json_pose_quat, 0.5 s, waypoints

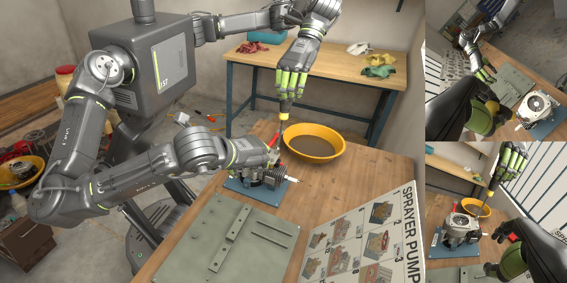R 435 -182 1041, -2 34 -94, 49 82 28, 46, tips 15 16 124, 24 77 126, 6 77 125, -10 40 66, -21 39 59. L 454 15 1149, 1 -1 -100, 21 98 -1, 21, tips 17 -28 124, 16 -65 125, 2 -63 125, -12 -58 122, -27 -60 110. Base. Camera 604 -639 1476, -40 70 -60, 87 48 -2
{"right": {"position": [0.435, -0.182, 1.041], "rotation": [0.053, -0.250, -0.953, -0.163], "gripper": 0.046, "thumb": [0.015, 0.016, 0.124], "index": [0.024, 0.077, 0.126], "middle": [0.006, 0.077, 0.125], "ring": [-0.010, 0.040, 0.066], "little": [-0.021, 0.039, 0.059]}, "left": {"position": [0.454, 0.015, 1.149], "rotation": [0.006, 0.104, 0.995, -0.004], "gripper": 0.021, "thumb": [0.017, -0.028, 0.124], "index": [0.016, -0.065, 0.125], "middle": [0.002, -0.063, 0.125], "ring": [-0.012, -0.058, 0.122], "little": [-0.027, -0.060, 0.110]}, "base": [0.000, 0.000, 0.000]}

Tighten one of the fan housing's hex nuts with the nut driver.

{"right": {"position": [0.435, -0.183, 1.041], "rotation": [0.054, -0.250, -0.953, -0.164], "gripper": 0.047, "ring": [-0.010, 0.040, 0.065]}, "left": {"position": [0.455, 0.015, 1.149], "rotation": [0.006, 0.356, 0.934, -0.005], "gripper": 0.006, "thumb": [0.015, -0.065, 0.107], "index": [0.020, -0.039, 0.115], "middle": [0.005, -0.050, 0.119]}}
